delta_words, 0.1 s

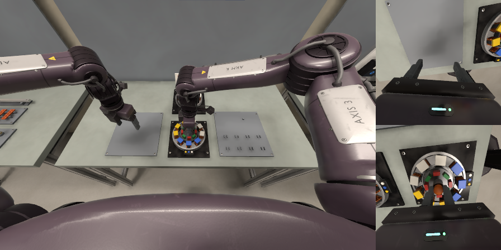R 6 528 342, 0 100 -1, -1 -1 -100, 23. L -264 466 321, 0 100 1, 97 0 -25, 80. Base. Head 0 55. Camera 610, 0 82 57, 100 0 0

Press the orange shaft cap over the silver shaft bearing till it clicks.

R down 6 tipaway 0 close 23 L away 1 tipaway 0 B500500500 E500500
